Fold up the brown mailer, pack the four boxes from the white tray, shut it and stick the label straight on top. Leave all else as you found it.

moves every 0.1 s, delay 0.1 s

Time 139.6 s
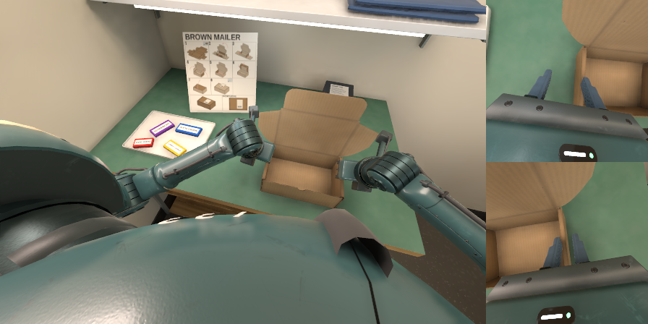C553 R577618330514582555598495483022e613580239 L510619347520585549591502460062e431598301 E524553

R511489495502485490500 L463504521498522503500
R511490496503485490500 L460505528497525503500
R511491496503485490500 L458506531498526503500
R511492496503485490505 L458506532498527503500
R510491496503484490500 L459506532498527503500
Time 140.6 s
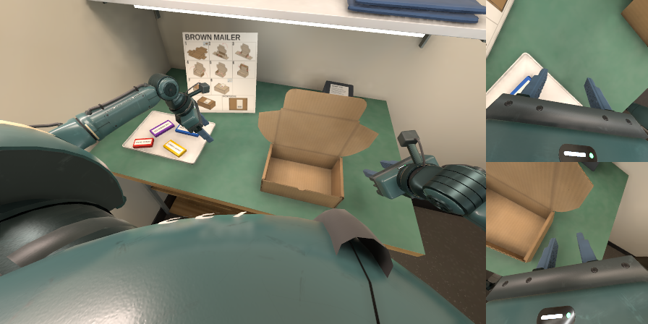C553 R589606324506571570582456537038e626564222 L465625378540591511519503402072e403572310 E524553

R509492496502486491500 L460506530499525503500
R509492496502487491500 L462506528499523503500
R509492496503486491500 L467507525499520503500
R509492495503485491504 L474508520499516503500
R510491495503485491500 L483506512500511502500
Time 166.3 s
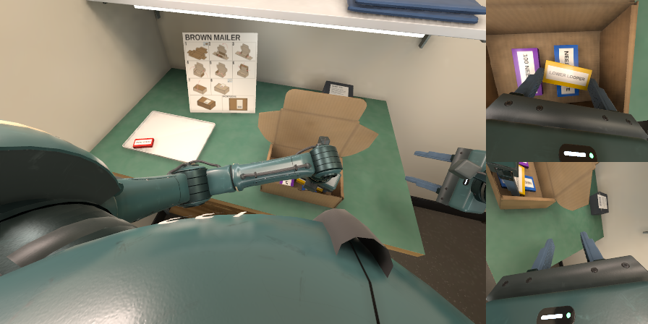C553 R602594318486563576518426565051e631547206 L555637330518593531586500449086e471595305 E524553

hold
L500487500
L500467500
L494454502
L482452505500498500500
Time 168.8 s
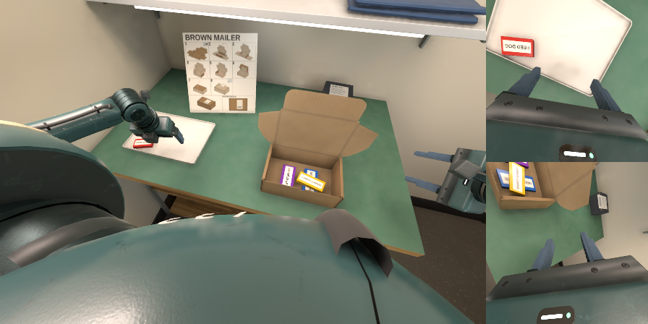C553 R602594318486563576518426565051e631547206 L431625366501594535600500497097e383560289 E524553

L443508515500494501500
L455508512500495501500
L472507507500496500500
L488503503
hold
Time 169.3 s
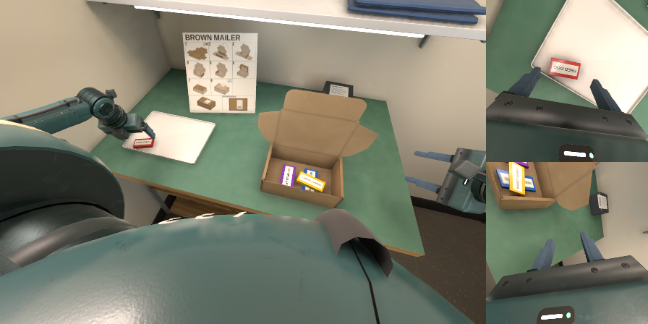C553 R602594318486563576518426565051e631547206 L404629373497593535600500508097e380557286 E524553

hold
hold
hold
L501509506500500500494
L501517512500500500490
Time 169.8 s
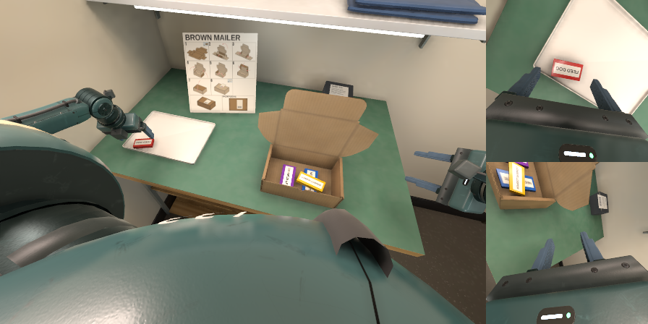C553 R602594318486563576518426565051e631547206 L404629373497593536600500508097e380557286 E524553

L501520513
L501519509501501500500
L501516504
L500514501500500500490
L498508501
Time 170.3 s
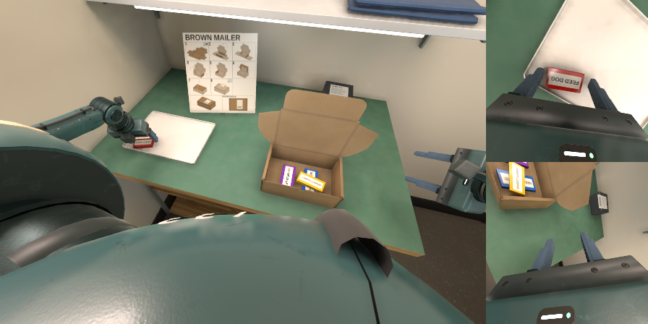C553 R602594318486563576518426565051e631547206 L404639378497593536600500507082e384564290 E524553

L497503500500500500460
L498499500501500500460
L499500500500500500460
L500500500500500500490
L500500500500500500490
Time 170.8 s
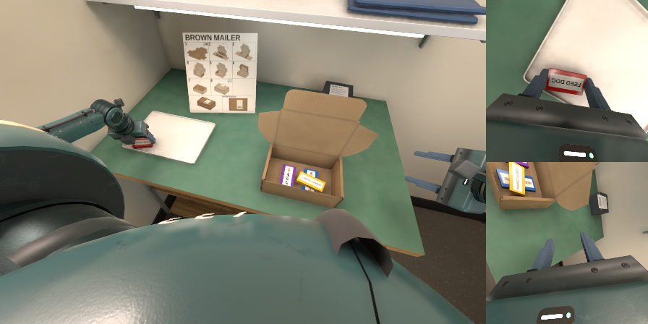C553 R602594318486563576518426565051e631547206 L403640378497593536600500508069e385566289 E524553

L500500499500500500490
hold
L500500500
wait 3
L500494500
L501486500
L504471498500501501500
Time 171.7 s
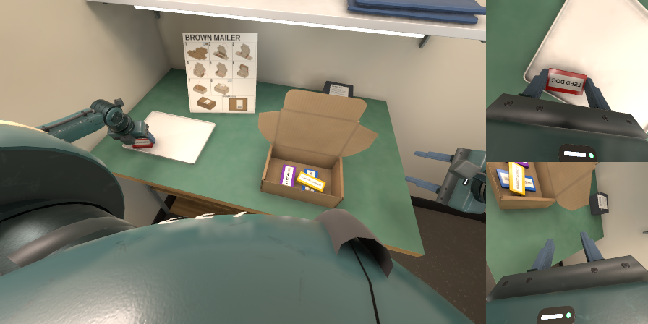C553 R602594318486563576518426565051e631547206 L403640378497593536600500508069e385565289 E524553

L512461496500502500500e489468502
L531468490500504500500e493475503
L550483484499506500500
L559492481500508500500
L561493481500508500500
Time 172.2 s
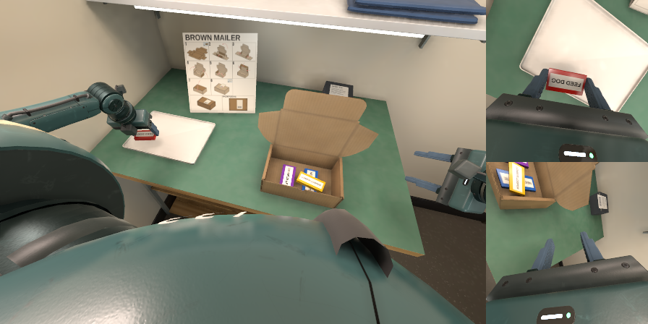C553 R602594318486563576518426565051e631547206 L415626374499593536600501502069e381555290 E524553

L560494480500508500500
L561494481500508500500
L561494481499508500500
L561493481499508499500
L560494481500509499500
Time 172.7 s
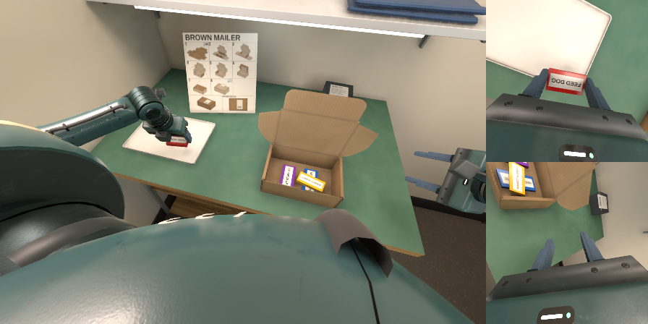C553 R602594318486563576518426565051e631547206 L448622364504593536599501488069e389569295 E524553

L560494481500509500500
L561494481500508500500
L561494481500508500500
L561494480500508500500
L560494481500508500500
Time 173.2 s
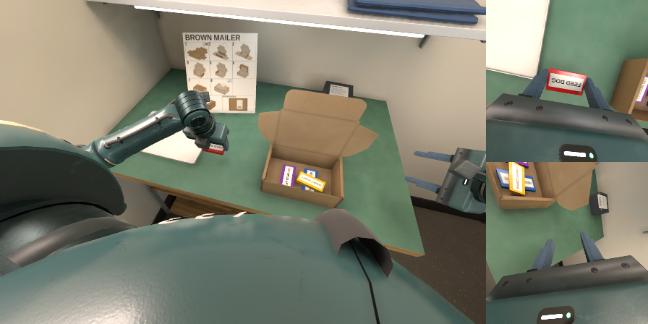C553 R602594318486563576518426565051e631547206 L481619353509593535596501472069e409584304 E524553

L561495482500508499500
L562497482500508499500
L562499482500508500500
L561500483500508500500
L560503483500508500500
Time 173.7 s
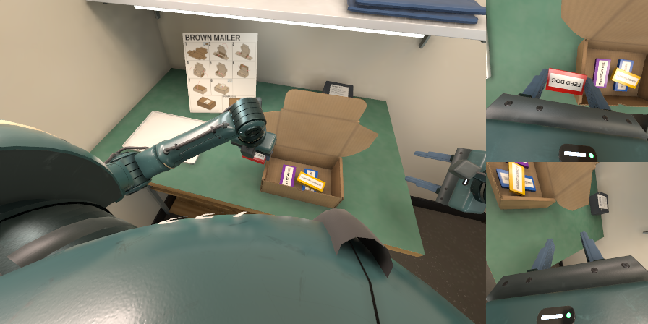C553 R602594318486563576518426565051e631547206 L514616344514593533591501459069e437592311 E524553

L555508484500508499500
L539522489500506499500
L521535495
L507540498e498508492
L501537500
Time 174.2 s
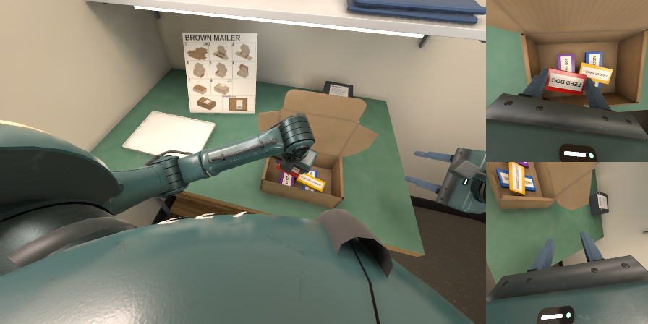C553 R602594318486563576518426565051e631547206 L538625337518593531586501449069e456595310 E524553

L498529501
L499519500
L499510500
L498507500499500501500
hold
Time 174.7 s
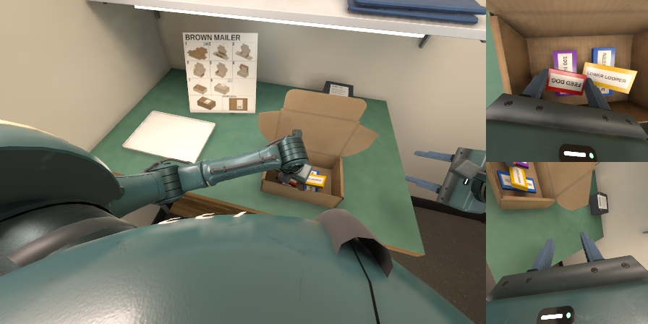C553 R602594318486563576518426565051e631547206 L538637337519593532586500449069e454597307 E524553

hold
hold
hold
hold
hold
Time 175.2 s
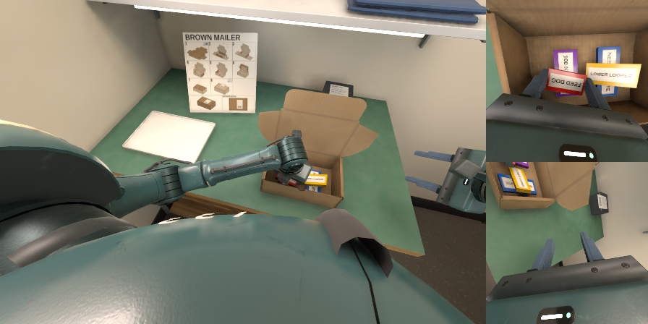C553 R602594318486563576518426565051e631547206 L538637337519593531586500449069e454597307 E524553

hold
hold
hold
hold
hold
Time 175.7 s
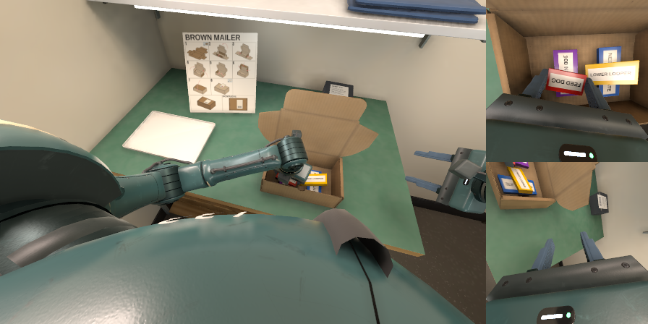C553 R602594318486563576518426565051e631547206 L538637337519593531586500449069e454597307 E524553

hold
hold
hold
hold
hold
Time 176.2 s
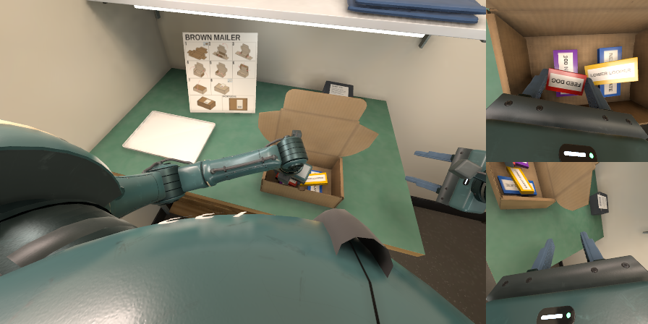C553 R602594318486563576518426565051e631547206 L538637337519593531586500449069e454597307 E524553

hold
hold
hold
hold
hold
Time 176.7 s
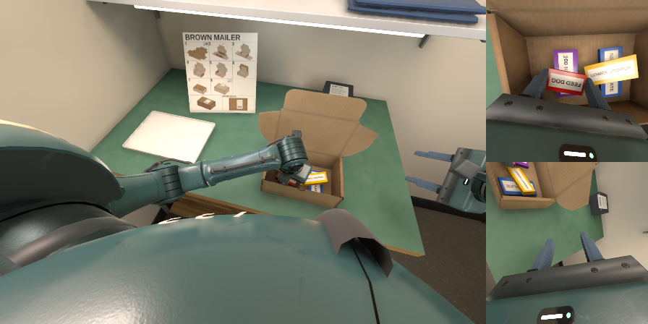C553 R602594318486563576518426565051e631547206 L538637337519593531586500449069e454597307 E524553

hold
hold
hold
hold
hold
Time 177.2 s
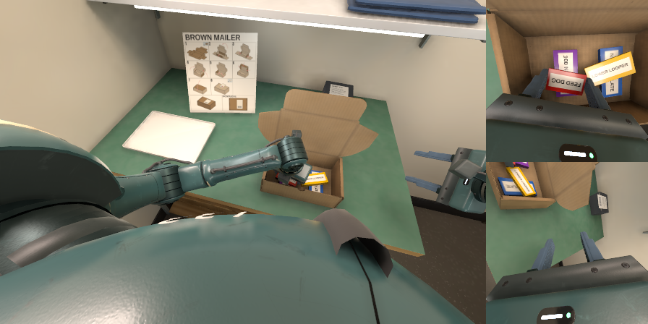C553 R602594318486563576518426565051e631547206 L538637337519593531586500449069e454597307 E524553

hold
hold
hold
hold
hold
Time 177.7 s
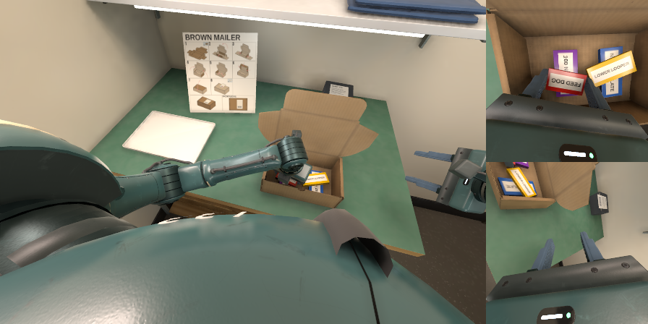C553 R602594318486563576518426565051e631547206 L538637337519593531586500449069e454597307 E524553

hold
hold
L500500500500500500500
hold
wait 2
R489492504500500500503 L500500500500500500513
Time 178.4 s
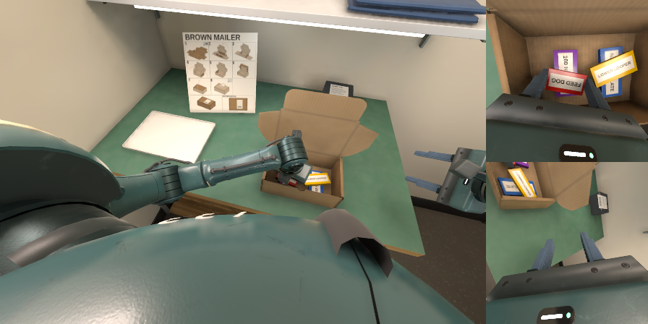C553 R602594318486563576518426565051e631547206 L538637337519593531586500449069e454597307 E524553

R477484508500500500505 L500497500
R471480509 L500480500500500501500
R472481509 L498461500501500500496
R472481509 L492454496504497499500
R472481509501500500505 L482459493507494497483
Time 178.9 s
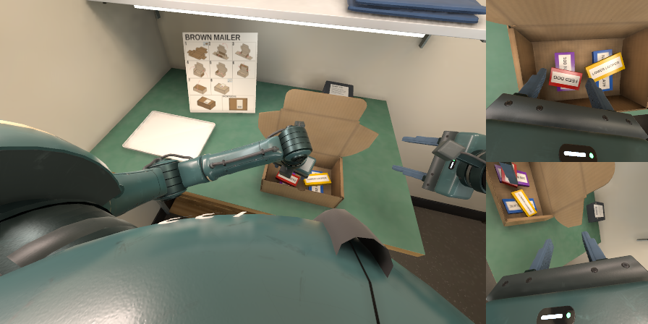C553 R590586322486563576518426565056e631548212 L537626337519593532586500449075e455595309 E524553

R472481511 L469472489513489495500
R472483512500500500503 L459486485517486493482
R472485516 L459497486517486493500
R472487518500500500503 L466504490514488494495
R474490521 L482513498508493497500e478503490
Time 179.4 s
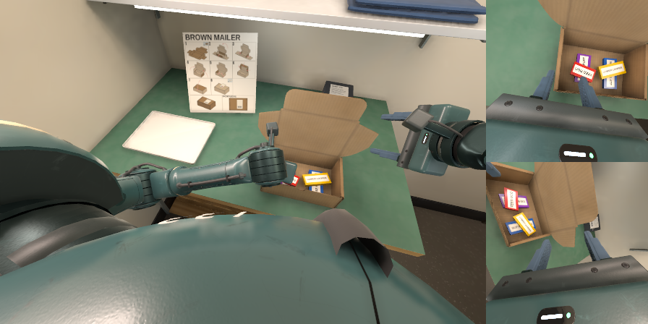C553 R575576329485563576518426565067e629551227 L520616331519579558595501468046e441598305 E524553

R475491522 L495520504503498499490e489500496
R475492523 L502523510e495500498
R475492524500500499505 L503523512500500500489e497500499
R475492523 L504522513
R476493521 L504520512500500500473
